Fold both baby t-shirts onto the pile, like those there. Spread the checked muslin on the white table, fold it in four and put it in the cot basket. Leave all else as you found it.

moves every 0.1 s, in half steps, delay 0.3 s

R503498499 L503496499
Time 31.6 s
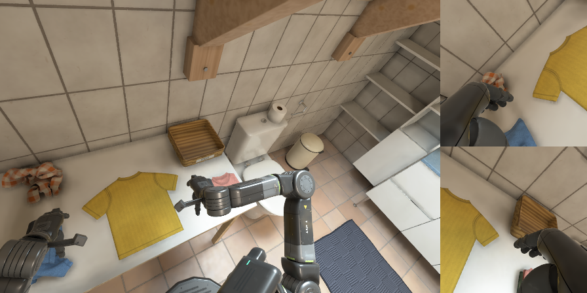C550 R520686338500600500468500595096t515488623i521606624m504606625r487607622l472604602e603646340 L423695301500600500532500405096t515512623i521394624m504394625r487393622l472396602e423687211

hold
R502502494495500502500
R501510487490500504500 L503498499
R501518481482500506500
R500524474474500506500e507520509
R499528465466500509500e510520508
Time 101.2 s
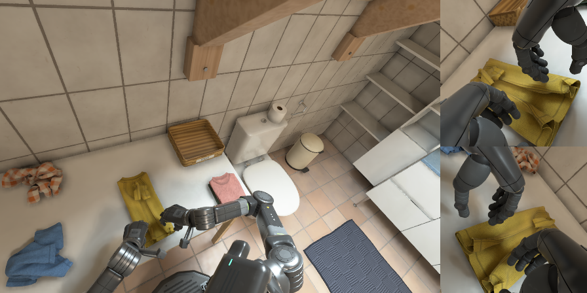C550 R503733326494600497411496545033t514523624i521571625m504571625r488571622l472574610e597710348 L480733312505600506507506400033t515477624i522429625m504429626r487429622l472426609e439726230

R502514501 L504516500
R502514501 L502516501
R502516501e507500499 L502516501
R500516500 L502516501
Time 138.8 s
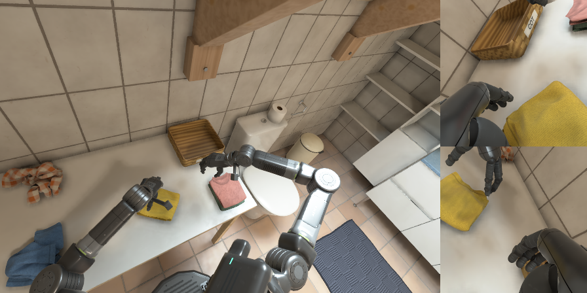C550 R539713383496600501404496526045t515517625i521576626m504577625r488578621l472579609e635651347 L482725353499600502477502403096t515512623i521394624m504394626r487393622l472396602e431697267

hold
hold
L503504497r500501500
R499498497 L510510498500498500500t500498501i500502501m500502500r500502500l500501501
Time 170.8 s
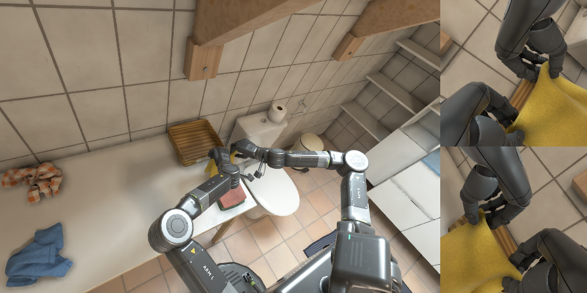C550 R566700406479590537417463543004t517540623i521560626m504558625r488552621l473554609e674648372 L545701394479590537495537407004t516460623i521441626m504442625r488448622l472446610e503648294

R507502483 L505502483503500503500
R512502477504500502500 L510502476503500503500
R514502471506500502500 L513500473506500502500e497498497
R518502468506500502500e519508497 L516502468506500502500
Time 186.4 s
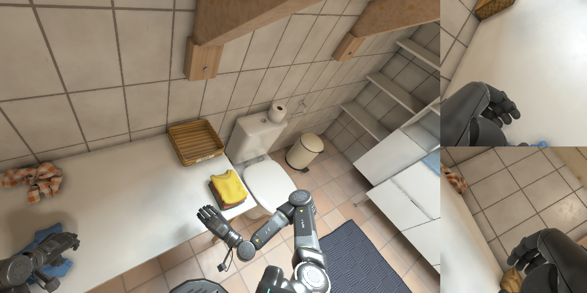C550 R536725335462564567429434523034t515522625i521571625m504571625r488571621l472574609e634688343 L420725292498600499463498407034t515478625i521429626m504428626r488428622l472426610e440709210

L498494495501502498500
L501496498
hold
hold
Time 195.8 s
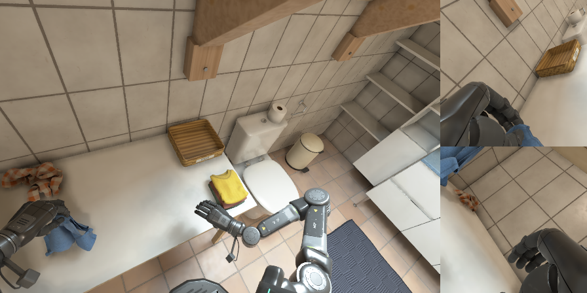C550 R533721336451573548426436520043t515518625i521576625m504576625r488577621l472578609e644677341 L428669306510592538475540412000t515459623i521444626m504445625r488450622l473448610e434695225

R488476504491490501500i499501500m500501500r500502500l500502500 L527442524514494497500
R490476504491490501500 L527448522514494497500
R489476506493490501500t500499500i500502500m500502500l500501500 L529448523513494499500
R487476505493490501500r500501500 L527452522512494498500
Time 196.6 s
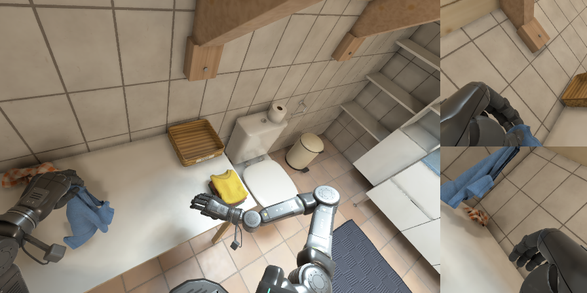C550 R528712338443577529424438517049t515515625i521579625m504579625r488579621l473581610e647668340 L439644319510582556486557419000t515459623i521444626m504445625r488450622l473448610e435686239

R488476504493492501500t500499500m500501500r500501500 L526466515510496498500
R488478504493492501500r500501500 L524466515510496498500
R490478504495494502500t500498500i500501500m500501500l500501500 L524470515511496500500
R490478502496494500500m500501500 L522472514509496499500
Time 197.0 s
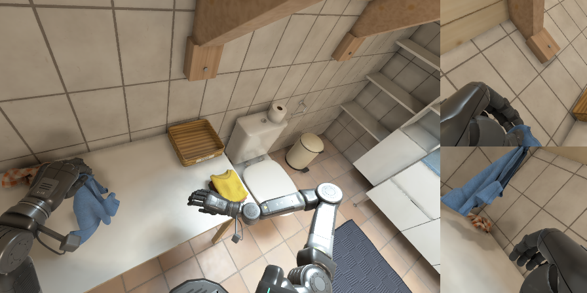C550 R525708339442578522423438516051t515514625i521580625m504580625r488581621l472583610e646665340 L444637323509578562488562423000t515459623i521444626m504445625r488450622l473448610e436685243

R490480502496494500500i500501500m500501500r500501500 L521476513509496499500
R490482502496494500500 L518478510507496499500
R491484501496496500500 L516482509507496499500
R496488500497498501500 L511486505
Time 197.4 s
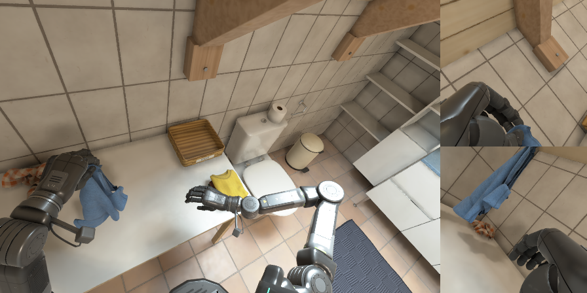C550 R523704340440579515423438515053t514512625i521581625m504581625r488581621l472584610e645662341 L448631327508574567491567427000t515459623i521444626m504445625r488450622l473448610e437683247

hold
hold
hold
hold
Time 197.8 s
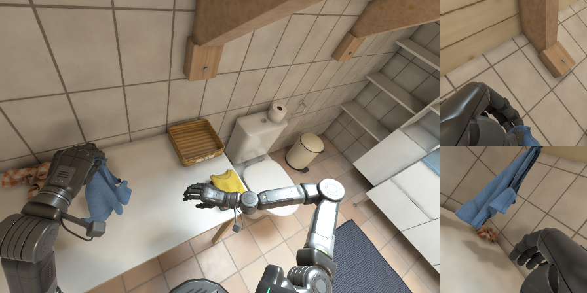C550 R521701340440579511422439514054t514512625i521581625m504581625r487582621l472584610e644659341 L451628329507571570494571430000t515459623i521444626m504445625r488450622l473448610e438682249

hold
L500498496
hold
hold
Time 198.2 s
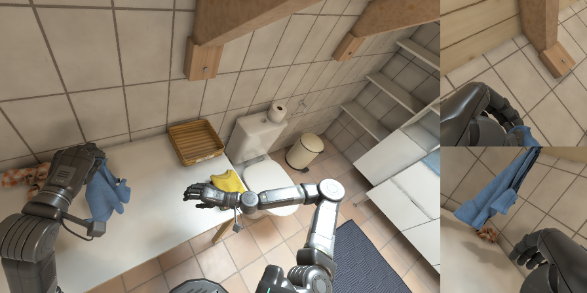C550 R521701340439579511423438514054t514512625i521581625m504581625r487582621l472584610e644659341 L451628329507571570494571430000t515459623i521444626m504445625r488450622l473448610e438682249

hold
hold
hold
hold
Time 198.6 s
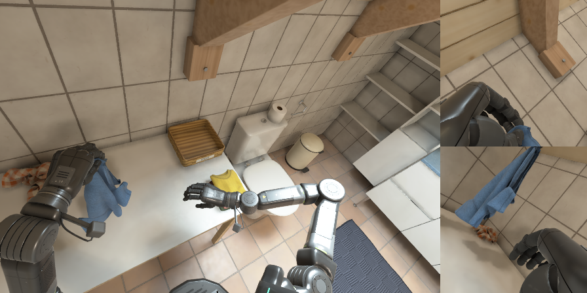C550 R521701340439579511423438514054t514512625i521581625m504581625r487582621l472584610e644659341 L451628329507571570494571430000t515459623i521444626m504445625r488450622l473448610e438682249

L501498498
hold
hold
hold
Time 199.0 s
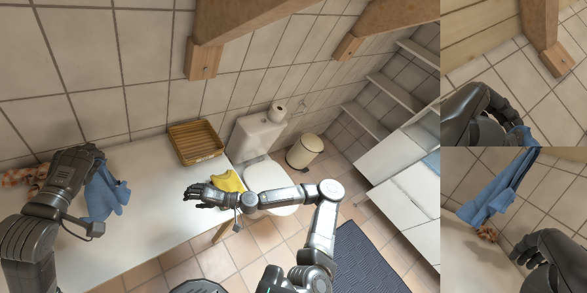C550 R521701340439579511423438514054t514512625i521581625m504581625r487582621l472584610e644659341 L451628329507571570494571430000t515459623i521444626m504445625r488450622l473448610e438682249

hold
hold
hold
hold
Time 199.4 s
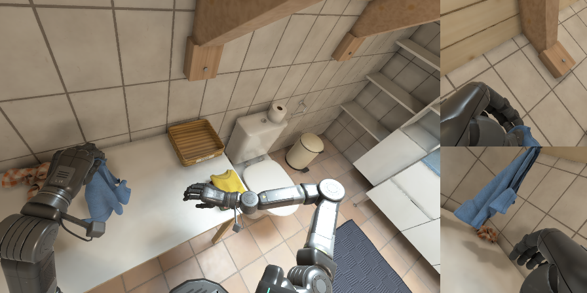C550 R521701340439579511423438514054t514512625i521581625m504581625r487582621l472584610e644659341 L451628329507571570494571430000t515459623i521444626m504445625r488450622l473448610e438682249

hold
hold
hold
hold
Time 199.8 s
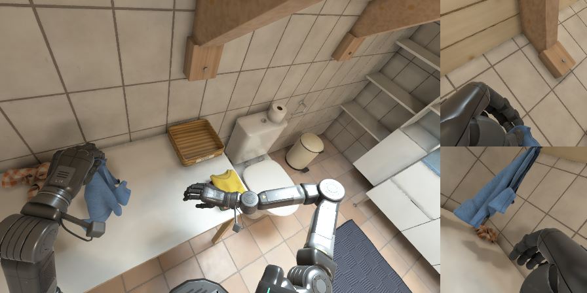C550 R521701340439579511423438514054t514512625i521581625m504581625r487582621l472584610e644659341 L451628329507571570494571430000t515459623i521444626m504445625r488450622l473448610e438682249

hold
hold
hold
hold
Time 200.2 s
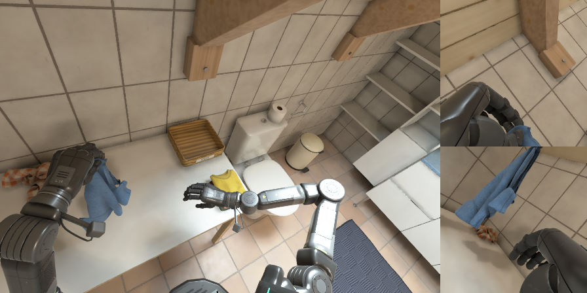C550 R521701340439579511423438514054t514512625i521581625m504581625r487582621l472584610e644659341 L451628329507571570494571430000t515459623i521444626m504445625r488450622l473448610e438682249

hold
hold
hold
hold
hold
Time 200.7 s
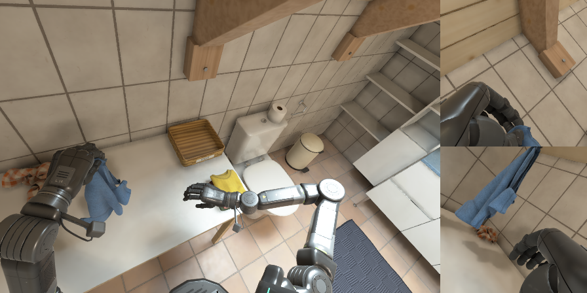C550 R521701340439579511423438514054t514512625i521581625m504581625r487582621l472584610e644659341 L451628329507571570494571430000t515459623i521444626m504445625r488450622l473448610e438682249

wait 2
R500498500
R498500506498502499500
R495502511496502498500
R491502516494504498500
R490504520493506495500e486500507
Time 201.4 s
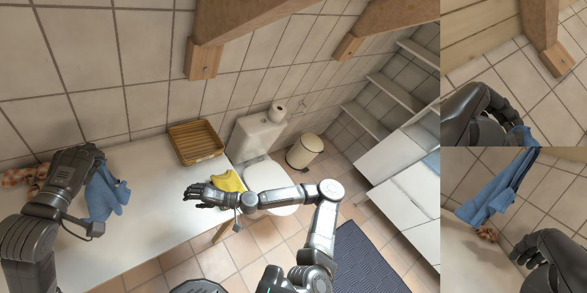C550 R521701340439579511423438514054t514512625i521581625m504581625r487582621l472584610e644659341 L451628329507571570494571430000t515459623i521444626m504445625r488450622l473448610e438682249

R488504523492508494500e484502508
R486506529490510494500e481504509
R481506531487510495500e476500511
R479506535485512494500e471500512
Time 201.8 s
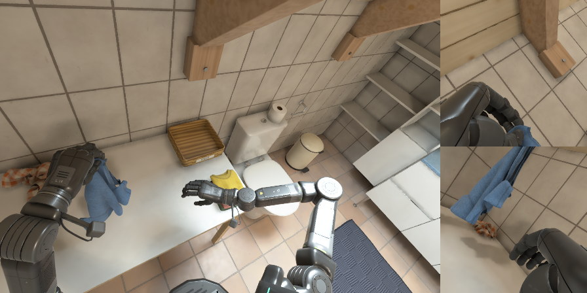C550 R519703344442581509421441520054t514512625i521581625m504581625r487582621l472584610e642659342 L451628329507571570494571430000t515459623i521444626m504445625r488450622l473448610e438682249

R477506534483512493500e467500512
R473504532481512494500e467502512
R472504530479512493500e462504512
R469502528476512494500e462504512
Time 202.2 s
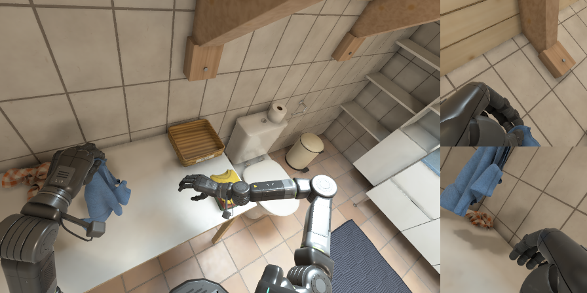C550 R514705352447585505421449533054t514512625i521581625m504581625r487582621l472584610e635659345 L451628329507571570494571430000t515459623i521444626m504445625r488450622l473448610e438682249

R465502527474510494500e458504513
R463498521474508495500e456508512
R461494516470508498500e457506510
R459490511468508499500e455508509
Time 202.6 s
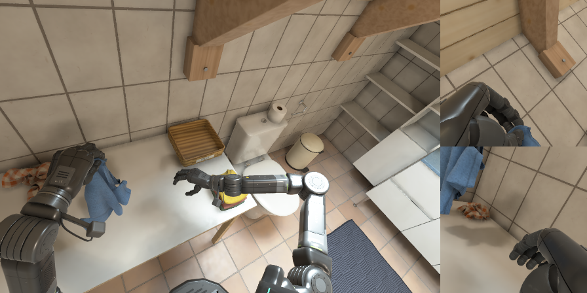C550 R508706357450587495422458546054t514512625i521581625m504581625r487582621l472584610e630659347 L451628329506571570494571430000t515459623i521444626m504445625r488450622l473448610e438682249

R456486506467506501500e453510508
R454482502466504503500e451510508
R451476499465502507500e452508506
R450472494464502509500e453508504
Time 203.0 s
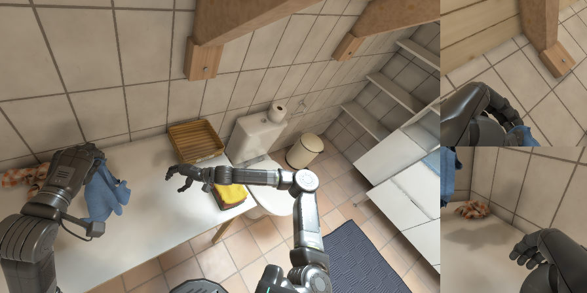C550 R498705360452584477424473559054t514512625i521581625m504581625r487582621l472584610e618661350 L451628329507571570494571430000t515459623i521444626m504445625r488450622l473448610e438682249

R451466492464502509500e454510502
R452460491465500511500e456510501
R453460489466498514500e454510500
R454458490465500516500e457510499
